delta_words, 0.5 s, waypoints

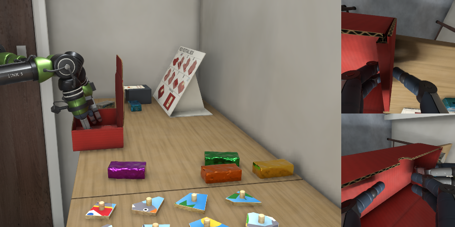R -278 337 1137, 8 71 70, -29 -66 70, 48, tips 0 -33 146, 12 32 147, -12 32 147. L -283 362 1279, 33 94 8, -23 0 97, 4, tips 0 -3 143, 12 -24 145, -12 -24 146. Base. Camera 394, 0 26 97, 100 0 0

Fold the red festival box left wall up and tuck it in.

R right 4 down 2 away 1 tipaway 0t500500500i500500500m500500500 L right 4 down 2 away 1 tipaway 0 close 4t500480486i500517495m500520493 B598497500
